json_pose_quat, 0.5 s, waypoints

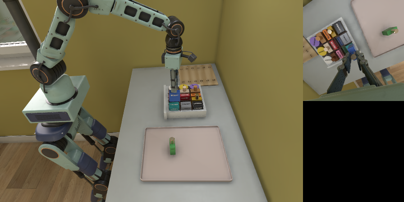R 567 31 1019, -1 -1 -100, -21 -98 1, 19. Base. Camera 548 -723 1589, -10 75 -65, 99 4 -10
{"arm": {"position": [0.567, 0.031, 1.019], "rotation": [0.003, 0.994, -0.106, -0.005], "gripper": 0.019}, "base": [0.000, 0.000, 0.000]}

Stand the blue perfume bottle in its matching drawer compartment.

{"arm": {"position": [0.621, 0.088, 1.017], "rotation": [0.001, 0.995, -0.098, -0.001], "gripper": 0.015}}
